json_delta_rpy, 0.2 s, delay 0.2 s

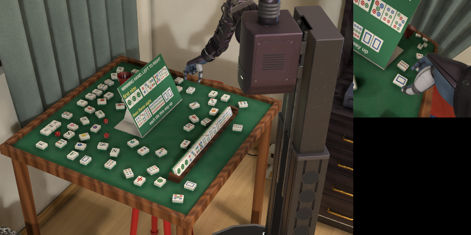R 198 -600 64, 13 22 -97, 85 -53 0, 32, tips 13 9 105, 12 70 106, 5 36 63, -8 34 56, -18 33 50. Base. Camera 476 1558 1367, -8 -82 -57, -100 10 0

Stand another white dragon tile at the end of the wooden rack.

{"arm": {"position": {"x": -0.1, "y": -0.8, "z": -15.2}, "grip": 0.26, "thumb": {"thumb_x": 0.1, "thumb_y": 2.8, "thumb_z": 0.1}, "index": {"index_x": 0.1, "index_y": -4.2, "index_z": 0.0}}}
